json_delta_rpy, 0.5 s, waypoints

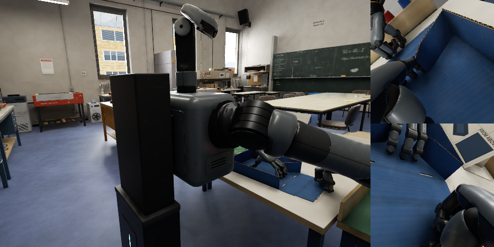R 639 -207 801, -1 1 -100, 58 82 0, 1, tips 16 22 108, 24 36 73, 6 44 75, -13 40 67. L 581 29 799, 1 -1 -100, -6 100 -1, 96, tips 17 37 106, 32 -130 106, 6 -131 107, -21 -131 104. Base. Camera -327 -502 1292, 58 79 -22, 80 -59 -2

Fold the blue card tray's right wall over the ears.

{"right": {"position": {"x": 1.2, "y": 1.7, "z": 8.8}, "rotation": {"roll": 0.1, "pitch": 0.1, "yaw": 0.0}, "thumb": {"thumb_x": 2.0, "thumb_y": 1.1, "thumb_z": -0.6}, "index": {"index_x": -0.1, "index_y": 0.0, "index_z": -0.1}, "middle": {"middle_x": 0.0, "middle_y": 0.0, "middle_z": -0.7}, "ring": {"ring_x": 0.0, "ring_y": 0.0, "ring_z": -0.7}}, "left": {"position": {"x": -0.8, "y": 0.9, "z": -8.2}, "rotation": {"roll": 0.8, "pitch": 0.6, "yaw": 0.2}, "thumb": {"thumb_x": 0.0, "thumb_y": -3.0, "thumb_z": 2.0}, "index": {"index_x": 0.0, "index_y": -1.0, "index_z": 0.0}, "middle": {"middle_x": 0.0, "middle_y": 7.9, "middle_z": 4.2}, "ring": {"ring_x": 0.1, "ring_y": -0.2, "ring_z": 0.0}}}
